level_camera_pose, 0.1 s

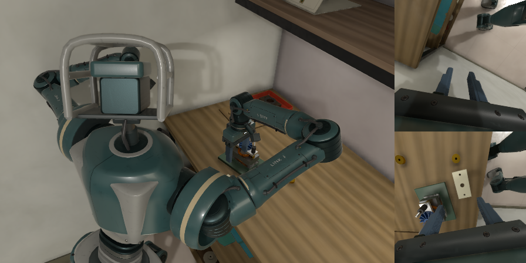R 142 774 856, 1 100 1, -75 1 -66, 69. L -224 709 1037, 0 100 0, -75 0 -66, 32. Base. Camera 930, 0 62 78, 100 -1 0
R536693464501600501425501434069 L444677509500600500425500434032 B500500500

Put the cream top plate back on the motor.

R535706462500600500425500434069
